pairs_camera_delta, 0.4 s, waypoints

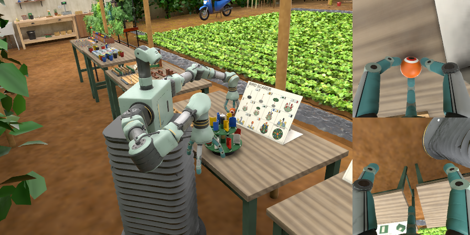R 109 166 1201, 10 90 42, 29 -42 86, 142, tips 0 -82 147, 71 41 147, -71 41 147. L 410 -54 2176, 9 90 42, 64 27 -72, 49, tips 0 31 147, 29 -17 146, -29 -17 146. Base. Camera 942, -9 -90 -42

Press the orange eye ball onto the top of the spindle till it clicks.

R: position x=+0 y=+0 z=+0 rotation rx=+0.4 ry=+0.2 rz=+0.6 | L: position x=+0 y=+0 z=+0 grip=-11 thumb thumb_x=+0 thumb_y=-5 thumb_z=+0 index index_x=-4 index_y=+2 index_z=+0 middle middle_x=+5 middle_y=+3 middle_z=+0 | base forward=+1 left=+0 turn_left=+0.0
